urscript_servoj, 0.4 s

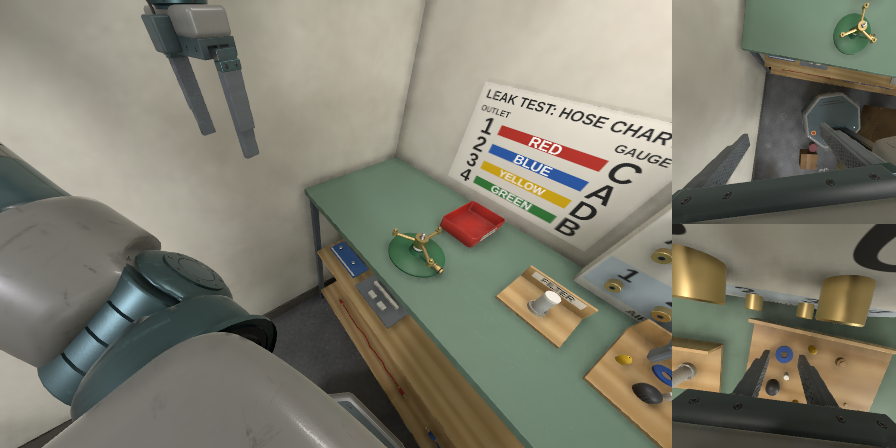R joints 89 57 -86 107 -89 93 -113, 575 -345 39, -1 0 -100, -30 -95 0, 51. L joints 27 125 4 123 135 -98 29, 289 448 327, 0 0 -100, 0 -100 0, 128. Torso joints 585. Base. Camera 116 53 494, 55 46 -70, 64 -77 0
servoj([1.5579, 0.9946, -1.5010, 1.8592, -1.5558, 1.6279, -1.9687]) # right
rq_move(153) # right
servoj([0.4704, 2.1826, 0.0696, 2.1505, 2.3622, -1.7105, 0.5083]) # left
rq_move(0) # left
set_torso([0.585])
set_base([0.000, 0.000, 0.0000])

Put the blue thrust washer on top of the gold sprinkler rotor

servoj([1.5279, 0.9971, -1.5088, 1.8619, -1.5822, 1.5995, -1.9699]) # right
set_base([0.000, 0.000, 0.0002])
